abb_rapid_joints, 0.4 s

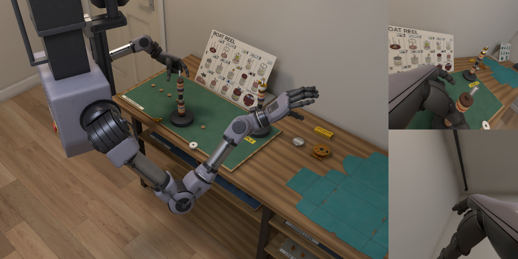R joints 26 14 111 138 30 -136, 684 -318 495, 92 -36 -18, 16 -9 98, 96, tips 15 -12 123, 26 105 124, 5 106 125, -16 106 122, -40 102 103. L joints 7 52 103 84 -62 32, 513 364 248, -5 -76 -65, -99 -7 15, 59, tips 15 6 124, 25 -94 125, 5 -43 74, -11 -40 66, -27 -37 60. Torso joints 491. Base. Camera -134 -1170 1369, 32 68 -66, 90 -44 -1
T_ROB_R: MoveAbsJ [25.8,14.4,110.5,138.0,30.2,-135.7], vmax, fine, tool0;
T_ROB_R: g_MoveTo 96.0;
T_ROB_R: Set_thumb [15.0,-12.1,123.1];
T_ROB_R: Set_index [25.9,105.5,124.4];
T_ROB_R: Set_middle [5.0,106.4,125.3];
T_ROB_R: Set_ring [-16.1,106.2,121.7];
T_ROB_R: Set_little [-39.7,102.0,103.2];
T_ROB_L: MoveAbsJ [7.1,52.2,103.4,84.5,-62.0,32.1], vmax, fine, tool0;
T_ROB_L: g_MoveTo 59.4;
T_ROB_L: Set_thumb [15.0,5.9,123.9];
T_ROB_L: Set_index [24.8,-93.9,125.5];
T_ROB_L: Set_middle [5.0,-43.2,74.1];
T_ROB_L: Set_ring [-11.3,-40.3,65.8];
T_ROB_L: Set_little [-27.0,-37.5,59.6];
Set_torso [490.8];
Set_base [0.0,0.0,0.0];

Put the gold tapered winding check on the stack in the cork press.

T_ROB_R: Set_index [25.9,105.4,124.4];
T_ROB_R: Set_ring [-16.1,106.2,121.8];
T_ROB_L: MoveAbsJ [3.9,61.7,96.2,91.7,-58.1,24.2], vmax, fine, tool0;
T_ROB_L: g_MoveTo 43.7;
T_ROB_L: Set_thumb [15.1,-4.1,123.5];
T_ROB_L: Set_index [24.2,-80.9,114.6];
T_ROB_L: Set_middle [5.0,-43.6,73.9];
T_ROB_L: Set_ring [-11.5,-40.3,65.9];
T_ROB_L: Set_little [-27.3,-37.3,59.2];
Set_base [0.0,-0.2,0.0];
